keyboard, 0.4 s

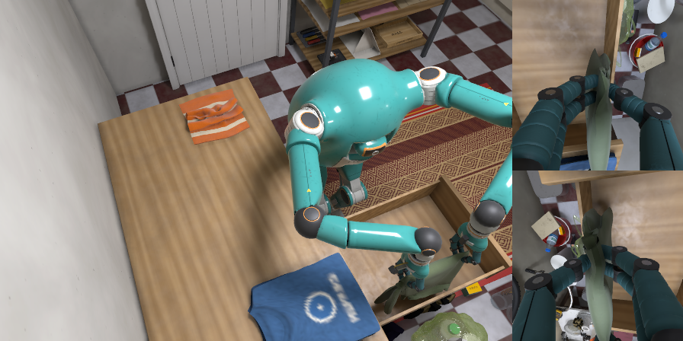R 432 1181 299, 6 98 -17, -35 18 92, 5, tips 0 -15 144, 12 7 147, -12 8 145. L 617 1186 379, 6 99 -16, 36 -17 -92, 5, tips 0 18 145, 12 -5 147, -12 -5 147. Base. Camera 2103, -2 86 50, 100 2 0

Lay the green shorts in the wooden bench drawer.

R> d4 f27 s13 i1 j1 x5 L> d3 f28 s13 i2 j1 x5
